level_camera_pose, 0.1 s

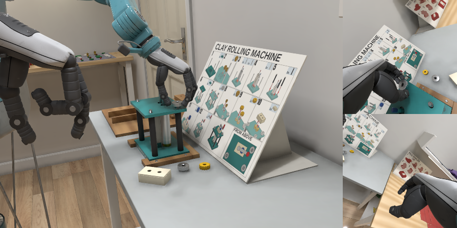R -147 130 397, 0 100 0, 100 0 7, 24, tips 15 19 125, 15 74 125, 6 43 74. L -5 240 899, -1 100 0, -99 -1 12, 28, tips 15 -26 124, 24 -69 125, 6 -68 126. Base. Camera 393, -2 29 96, 100 8 0
R463532349500600500600500507024t500500500i500500500m500500500 L499560475499600500401499512028t500500500i500500500m500500500 B500500500

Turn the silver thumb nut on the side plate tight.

R463532349500600500600500507025m500501500 L499560475500600500406500465032t500502500i500497499m500498499
